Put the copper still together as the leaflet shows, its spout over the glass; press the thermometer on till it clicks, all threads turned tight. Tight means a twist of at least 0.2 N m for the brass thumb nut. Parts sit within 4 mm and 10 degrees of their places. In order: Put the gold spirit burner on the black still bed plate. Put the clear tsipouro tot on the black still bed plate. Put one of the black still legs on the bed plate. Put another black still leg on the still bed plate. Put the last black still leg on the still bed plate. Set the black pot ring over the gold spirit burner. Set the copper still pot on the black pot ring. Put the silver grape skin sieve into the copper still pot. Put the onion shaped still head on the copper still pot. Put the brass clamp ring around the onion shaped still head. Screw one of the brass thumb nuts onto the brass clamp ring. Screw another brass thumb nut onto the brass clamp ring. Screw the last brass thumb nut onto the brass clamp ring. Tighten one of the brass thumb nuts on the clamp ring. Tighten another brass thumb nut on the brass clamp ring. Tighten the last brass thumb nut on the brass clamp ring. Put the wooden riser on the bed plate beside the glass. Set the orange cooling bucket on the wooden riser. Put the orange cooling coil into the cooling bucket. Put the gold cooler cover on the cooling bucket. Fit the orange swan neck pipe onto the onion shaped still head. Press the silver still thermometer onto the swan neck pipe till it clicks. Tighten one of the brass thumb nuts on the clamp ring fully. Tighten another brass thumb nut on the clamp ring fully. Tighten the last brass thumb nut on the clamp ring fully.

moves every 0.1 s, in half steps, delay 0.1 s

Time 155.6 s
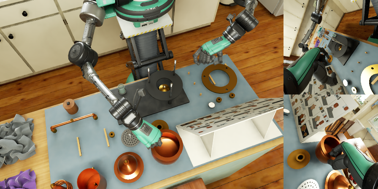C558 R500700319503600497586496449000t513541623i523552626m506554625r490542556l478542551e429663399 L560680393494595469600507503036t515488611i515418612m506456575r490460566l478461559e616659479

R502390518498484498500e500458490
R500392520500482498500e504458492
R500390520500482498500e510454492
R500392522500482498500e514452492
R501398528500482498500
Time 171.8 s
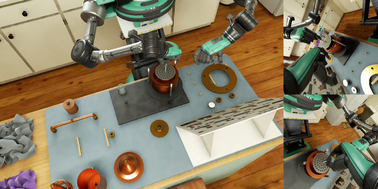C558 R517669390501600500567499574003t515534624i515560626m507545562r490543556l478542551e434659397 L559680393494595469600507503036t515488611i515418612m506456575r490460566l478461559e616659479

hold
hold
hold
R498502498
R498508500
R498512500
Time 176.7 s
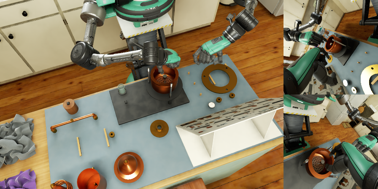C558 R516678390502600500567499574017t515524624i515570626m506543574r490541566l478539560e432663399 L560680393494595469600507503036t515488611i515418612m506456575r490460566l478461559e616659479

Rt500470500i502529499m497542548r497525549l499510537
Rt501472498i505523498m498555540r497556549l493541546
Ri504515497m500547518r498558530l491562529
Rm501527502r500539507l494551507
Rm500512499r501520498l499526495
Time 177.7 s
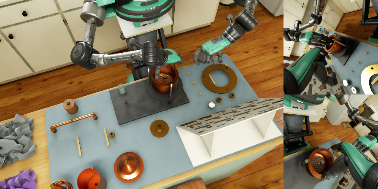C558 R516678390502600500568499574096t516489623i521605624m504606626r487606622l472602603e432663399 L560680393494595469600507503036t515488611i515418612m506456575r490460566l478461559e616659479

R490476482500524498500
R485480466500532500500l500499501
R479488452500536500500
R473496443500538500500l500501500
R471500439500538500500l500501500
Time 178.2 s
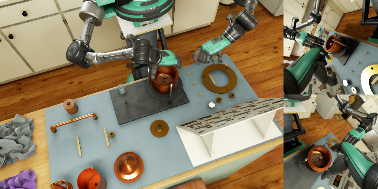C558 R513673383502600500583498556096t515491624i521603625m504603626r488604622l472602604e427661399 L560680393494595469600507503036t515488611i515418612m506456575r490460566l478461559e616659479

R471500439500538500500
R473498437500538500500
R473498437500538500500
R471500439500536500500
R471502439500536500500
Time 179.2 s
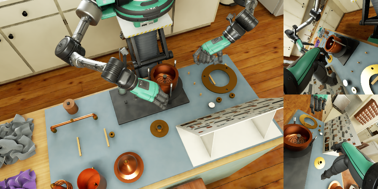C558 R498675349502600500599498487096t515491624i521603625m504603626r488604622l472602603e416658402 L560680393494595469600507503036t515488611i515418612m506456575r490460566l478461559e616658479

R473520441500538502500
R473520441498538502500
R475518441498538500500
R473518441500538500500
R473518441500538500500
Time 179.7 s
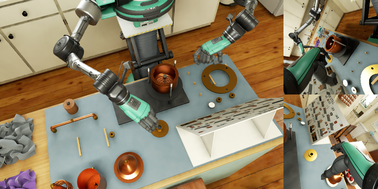C558 R490680332502600500588499452096t515491624i521603625m504603626r488604622l472602603e416658403 L560680393494595469600507503036t515488611i515418612m506456575r490460566l478461559e616658479

R475518439498538500500
R475518439498540500500
R473518441498540500500
R473518441500538500500
R473518439500538502500
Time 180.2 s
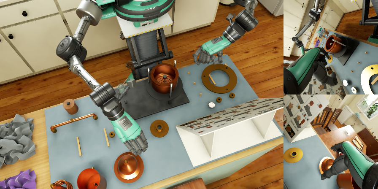C558 R483685316502600500564499423096t515491624i521603625m504603626r488604622l472602603e419658401 L560680393494595469600507503036t515488611i515418612m506456575r490460566l478461559e616658479

R477516442498536502500
R479514448498534500500
R481514458498528500500
R487508470498520502500
R494504484500512502500
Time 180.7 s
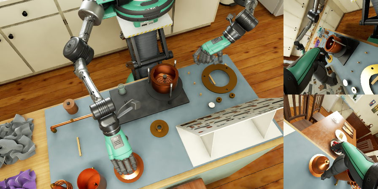C558 R476690301502600500536500407096t515491624i521603625m504603626r488604622l472602603e428656398 L560680393494595469600507503036t515488611i515418612m506456575r490460566l478461559e616658479

hold
hold
hold
hold
R498512500498500500500
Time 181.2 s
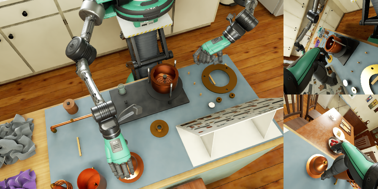C558 R475691299501600500531500405096t515491624i521603625m504603626r488604622l472602603e430655397 L560680393494595469600507503036t515488611i515418612m506456575r490460566l478461559e616658479

R498528500
R498546500
R498560500
R500566500
R500566500498500500500e500520506
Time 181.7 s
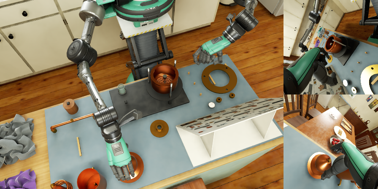C558 R475702299501600499531499405096t515491624i521603625m504603626r488604622l472602603e430659398 L559680393494595469600507503036t515488611i515418612m506456575r490460566l478461559e616658479

R500562502
R498552502
R500536502
R500520500
hold
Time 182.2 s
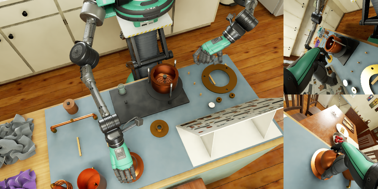C558 R475716299501600499531499405096t515491624i521603625m504603626r488604622l472602603e431664400 L559680393494595469600507503036t515488611i515418612m506456575r490460566l478461559e616658479

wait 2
R500498500
Rt500503500i500497500m500498499r500498500
Rt500505500i500495500m500496499r500496500l500499501
Rt499505500i500495500m500495500r500496500
Rt499505500i500496500m500494500r500496500l500498501
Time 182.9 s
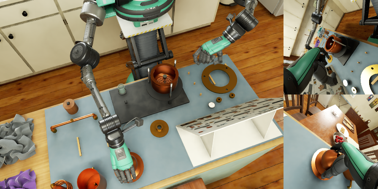C558 R475716299501600499531499405090t516494624i521599626m504601625r488602622l472602603e431665400 L560680393494595469600507503036t515488611i515418612m506456575r490460566l478461559e616658479

Rt500505500i500495500m500494500r500496500l500496502
Rt500505500i500495500m500495500r500496500l500496502
Rt500505500i500495500m500494500r500496500l500495502
Rt500505500i500495500m500495500r500496500l500495502
Rt500505500i500495500m500495500r500496500l500497501
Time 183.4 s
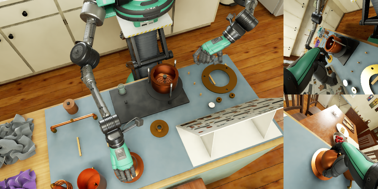C558 R475716299501600499531498405075t515502624i521592625m504593625r488595622l472595607e431665400 L560680393494595469600507503036t515488611i515418612m506456575r490460566l478461559e616658479

Rt500500501i500495500m500499500r500496500l500496502
Rt500505500i500498500m500499500r500493500l500494501
Rt500514500i500495500m500497500r500493500
Rt501524499i500491500m500494500
Rt501524499i500489500
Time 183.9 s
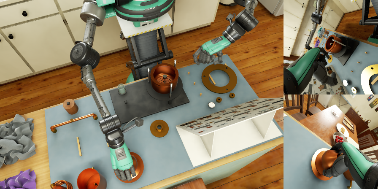C558 R475716299501600499531499405070t515504624i521589625m504590625r488587622l472587609e431665400 L560680393494595469600507503036t515488611i515418612m506456575r490460566l478461559e616658479

Rt501523498i500488500m500492499r500497500l500499500
Ri500487500
Rt500522498
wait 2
R500490500
R502480502
R506462510500498500500
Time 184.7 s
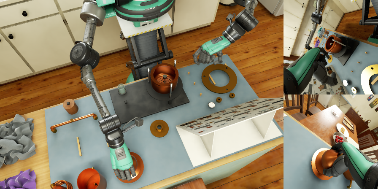C558 R475716299501600499531499405068t516506624i521588625m504590625r487585622l472585609e431665400 L559680393494595469600507503036t515488611i515418612m506456575r490460566l478461559e616658479

R510448524500494500500
R517434544500490500500
R525428563500488500500
R529428573500486500500
R532430577502484500500e456484511
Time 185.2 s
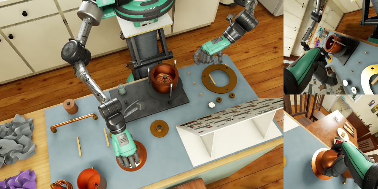C558 R479701310501600498539498408068t516506624i521588625m504590625r487585622l472585609e422663401 L559680393494595469600507503036t515488611i515418612m506456575r490460566l478461559e616658479

R534430579502482500500e464480509
R534428579502482500500
R534428579502482500500
R534430579500482500500
R532428579500484498500
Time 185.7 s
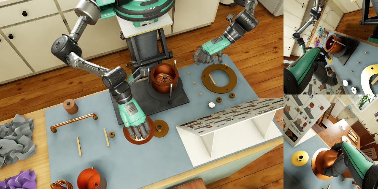C558 R489682331501600498553498415068t516506624i521588625m504590625r487585622l472585609e413659404 L560680393494595469600507503036t515488611i515418612m506456575r490460566l478461559e616658479

R534428579502484498500
R534432579502482500500
R536436581502482500500
R536446585502482500500
R538462589500482500500t499522498i499487500m501492500e506484494
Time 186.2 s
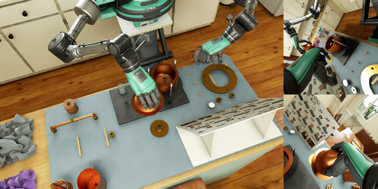C558 R498665352502600498566498425068t516506624i521588625m504590625r487585622l472585609e411655404 L560680393494595469600507503036t515488611i515418612m506456575r490460566l478461559e616658479

R542478593500484500500
R542490595502484500500
R542494597502482500500
R542498595502482500500
R538508587500484500500
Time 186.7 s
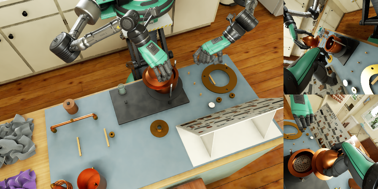C558 R509661378502600498577498437068t515506624i521588626m504590625r487585622l472585609e414653402 L560680393494595469600507503036t515488611i515418612m506456575r490460566l478461559e616658479

R531522571500484500500
R521540548502486500500
R511550526502488500500
R504544510
R500530502500496498500
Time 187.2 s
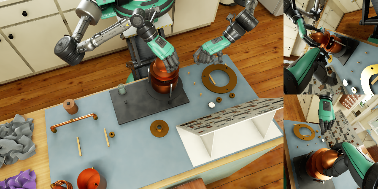C558 R516671392501600499585498447068t515506624i521588626m504590625r487585622l472585609e417658402 L560680393494595469600507503036t515488611i515418612m506456575r490460566l478461559e616658479

R500514502
hold
hold
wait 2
R500500500
R500504500498500500500
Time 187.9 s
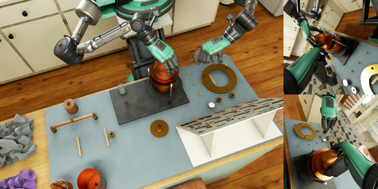C558 R516674392502600499585497448068t515506624i521588626m504590625r487585622l472585609e415660403 L560680393494595469600507503036t515488611i515418612m506456575r490460566l478461559e616658479

R502510500
R502512502
R500514502
R500514500t501522498m500492499r501497500
R500512500
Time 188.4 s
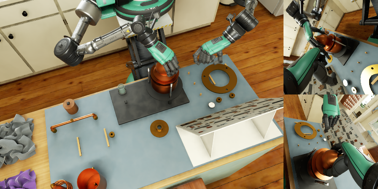C558 R516678392502600498585497448068t515506624i521588626m504590625r487585622l472585609e415661404 L560680393494595469600507503036t515488611i515418612m506456575r490460566l478461559e616658479

R500508500
hold
hold
R500502502
R498506500
R498510500
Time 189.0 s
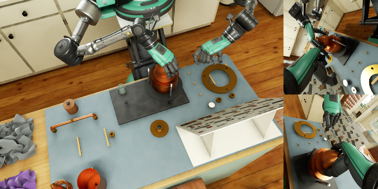C558 R516680392502600498585497448068t515506624i521588626m504590625r488585622l472585609e414662404 L560680393494595469600507503036t515488611i515418612m506456575r490460566l478461559e616658479

R498512500e494498502
R498512500500500502500
hold
hold
R502502500
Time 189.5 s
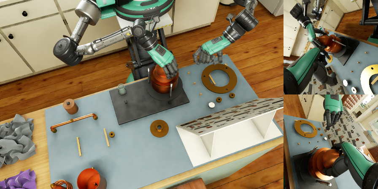C558 R516682392502600498585497448064t515508624i521587625m504588625r488585622l472585609e413662405 L560680393494595469600507503036t515488611i515418612m506456575r490460566l478461559e616659479

R504500500
R506500500i499489500r501496499
hold
R504500500
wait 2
R502502500t501515500i499493500m500497500r500498500
Rt500505500i500497500m500499500r500499500
Rt500499500i500501500m500501500r500501500
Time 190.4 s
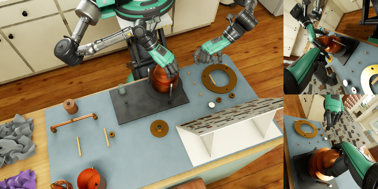C558 R517682392502600498585497448065t515506624i521586625m504587625r488584622l472585609e414662404 L559680393494595469600507503036t515488611i515418612m506456575r490460566l478461559e616658479

Rt500499500m500502500r500502500l500502500
Rt500499500i500502500m500503500r500503500
Rt500499500i500503500m500503500r500503500
Rt500495500i500506500m500505500r500507500l500507499
Rt500488500i500511500m500510500r500513500l500512496
Rt500488500m500509500r500512500l500511496
Rt500494500i500506500
hold
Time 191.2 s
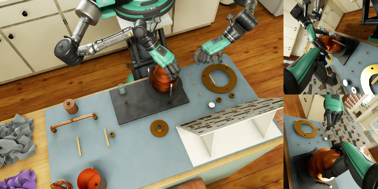C558 R517682392502600498585497448089t515494624i521598626m504598625r488598622l472598606e414662404 L560680393494595469600507503036t515488611i515418612m506456575r490460566l478461559e616658479

hold
Rt500501500
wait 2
R500488500 L504504504502496500500t501495495i501505495
R500474500 L508510510502488500500t501490499i501510498m500500498r500500499l501500499
R500452500 L516518518504480502500t500498498i500501498m500500499r500499500l501500500
R500432502 L522524524508472502500t500495499i500504499r500500499
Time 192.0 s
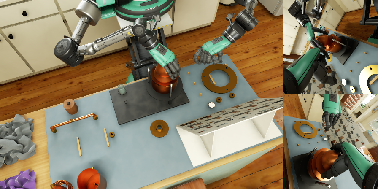C558 R517679392502600498585497448090t515494624i521600626m504600625r488600622l472600605e415661404 L560681394495595469599507507029t516484609i516423609m506456574r490460566l478461559e617658481

R500424502 L525530529510466502500t501485495i502513494m500500498r500500498l500499498
R500428500 L527534531510464502500t501501499i500498500m500500501r500501500l500500501
R500446500 L529534531510464502500t500505499i499495500m500500501r500500501l500500501
R500466502 L529534529510464502500
R498484500 L529534529510464502500t500504500
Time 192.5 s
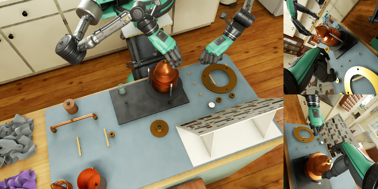C558 R517662392502600498585497448090t515494624i521600626m504600625r488600622l472600605e420654400 L568689402502597477592507538023t516479607i516426608m506456574r490460566l479461559e621656496

R500494500 L529534531510464502500
R500498500 L529534531510464502500
L529534531510464502500
L529532529510462502500
L529532529510462502500
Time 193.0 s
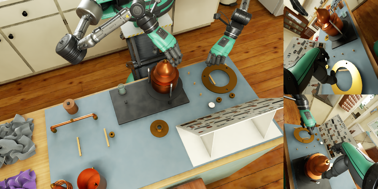C558 R517660392502600498585497448090t515494624i521600626m504600625r488600622l472600605e421653400 L576699411506599488574504567028t516483607i516423608m506456574r490460566l479461560e622651509

L529534531510464502500
L529534531510464502500
L529534529510464502500
L529534529510464502500
L527532529510466502500
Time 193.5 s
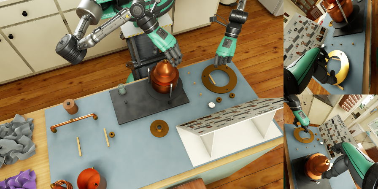C558 R517660392502600498585497448090t515494624i521600626m504600625r488600622l472600605e421653400 L584708419505600499546498589028t516483607i516423608m506456574r490460566l479461560e621645519

L526528525508468502500
L520522518506476502500
L512512512504486500500
L506506506502494500500
hold
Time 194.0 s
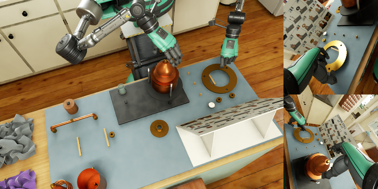C558 R517660392502600498585497448090t515494624i521600626m504600625r488600622l472600605e421653400 L590715425503600507522493597028t516483607i516423608m506456574r490460566l479461560e620642523

hold
hold
L500508500502498500500
L500520498
L502534498502498502500
L502542498502498502500
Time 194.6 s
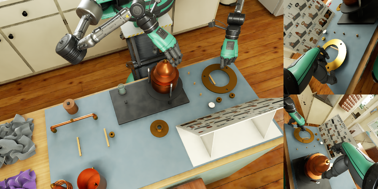C558 R517660392502600498585497448090t515494624i521600626m504600625r488600622l472600605e421653400 L590718425502600508521492597028t516483607i516423608m506456574r490460566l479461560e620643522

L502542498
L500534500
L498524502
L500514500
hold
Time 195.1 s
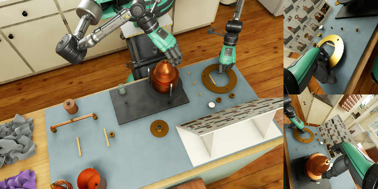C558 R517660392502600498585497448090t515494624i521600626m504600625r488600622l472600605e421653400 L591727425501600509520491598028t516483607i516423608m506456574r490460566l479461560e620647519

L500500500
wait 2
Lt501494499i501505500
hold
Li501505500
Lt500498500i500505500
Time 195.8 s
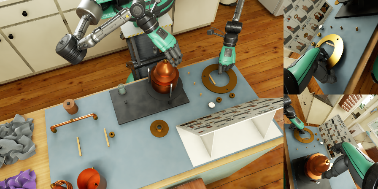C558 R517660392502600498585497448090t515494624i521600626m504600625r488600622l472600605e421653400 L591728425501600509520491598022t517479606i517427608m506456574r490460566l479461560e620647519

Li500505500
Li500499500
Lt500499500i500499499
Lt500497499i501505498m500500499r500500499l500500499
Lt501493498i502510497m500500497r500500497l500500497
Lt501490497i502513496l501500497
Lt501490497m500500497r500500497
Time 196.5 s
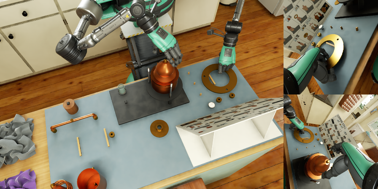C558 R517660392502600498585497448090t515494624i521600626m504600625r488600622l472600605e421653400 L591728425501600509520491598017t517476606i517431607m506456573r490460565l478461559e620647519

Lm500500497r500500497l501499497
Lt501494498i501506498m500500497
Lt501496499i501505499m500500497r500500497
Lm500500497r500500497l500500498
L500500500498500500500t500496499m500500497l500500498
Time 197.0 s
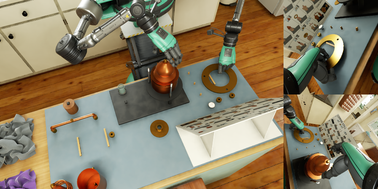C558 R517660392502600498585497448090t515494624i521600626m504600625r488600622l472600605e421653400 L591728425501600509520491598017t517475606i517431608m506456568r490460560l479460554e620647519

L500502500496500502500m500500497r500499497l500500498
L500506502494500502500
L500508502490500502500m500499498l500499499
L502508506490500500500i500507497m500499498r500499499l500499499
L504506512494500500500t500494498i501508497
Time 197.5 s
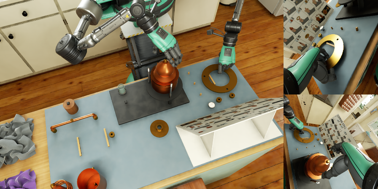C558 R517660392502600498585497448090t515494624i521600626m504600625r488600622l472600605e421653400 L591729425500600503520497598017t517475606i517431608m506456564r490459557l479459552e620646520

L508504518t500493498i501509497r499499499l500499499
L510502522t501492498i502511496r499499499
L512502524500500500500t501491497i502512495r499498499
L512502524t501490497i502513495
L510502520r500499500
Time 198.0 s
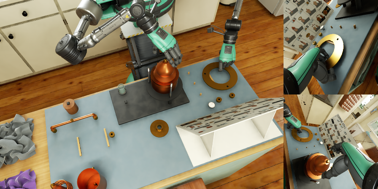C558 R517660392502600498585497448090t515494624i521600626m504600625r488600622l472600605e421653400 L592729429500600501521499598016t517475606i517431607m506455563r490457556l478458551e619642524

L508502516
L506500512
hold
hold
hold
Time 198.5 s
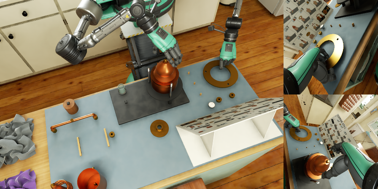C558 R517660392502600498585497448090t515494624i521600626m504600625r488600622l472600605e421653400 L594729432500600501521499598016t516474606i517431607m506455563r490457556l478458551e619639526

hold
Lt501495499i501507498
Lt501500500i500501500
Lt500501500i500499500
Lt500502500i500499500
Lt500502500i500498500
Lt499503500i499498500
Lt498508501i499492500m500501504r500502503l500501503
Lt499507501i499491500m500501506r500503504
Li499491500m500500506r500502507l501502506
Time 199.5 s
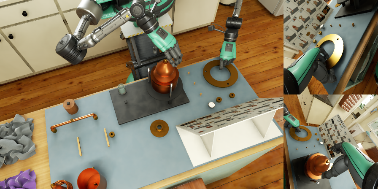C558 R517660392502600498585497448090t515494624i521600626m504600625r488600622l472600605e421653400 L594729432500600501521499598023t516480606i517427607m506455564r490457556l478458551e619639526

Lt501501500i499494500m500500506l500501503
Lm500500505r500501503l500500503
Lm500501504r500500502l500500502
Li500499501r500500502
Lt501500500i500500501m500500501r500500502
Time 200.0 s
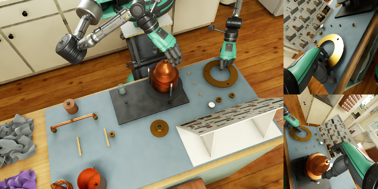C558 R517660392502600498585497448090t515494624i521600626m504600625r488600622l472600605e421653400 L594729432500600501521499598031t516484607i516419607m506457573r490460564l478460557e619639526

Li500501501r500500502l501500501
L500496500i500501501
L500488500i500502501
L500478500i500502500l500501501
L500468500
L500466502i500501499
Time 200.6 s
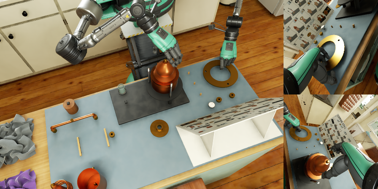C558 R517660392502600498585497448090t515494624i521600626m504600625r488600622l472600605e421653400 L594727432500600501520499598030t516484607i516421608m506456574r490460566l479460559e618637527

L500472500
L500482500
hold
hold
hold
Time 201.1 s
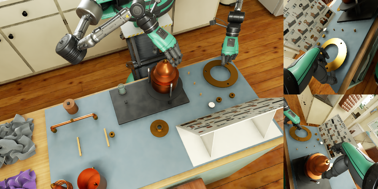C558 R517660392502600498585497448090t515494624i521600626m504600625r488600622l472600605e421653400 L594721432500600501520499598030t516484607i516422607m506456574r490460566l478461560e617634528

Lt500500501i500499502
Lt501504508i499494510
Lt502513515i499483516
Lt498523515i499479514
Lt500523508i501484507
Lt499514501i501490500
Lt499506499
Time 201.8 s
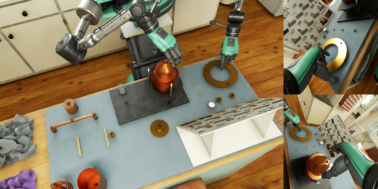C558 R517660392502600498585497448090t515494624i521600626m504600625r488600622l472600605e421653400 L594721432500600501520499598064t516506624i515398625m506456574r490460566l478461560e617634528

hold
Li500499500
hold
Rm500499500
Rt500498500i499502499m500485498r500492500l500499501
Rt500496500i497504499m501459484r500465493l502480505
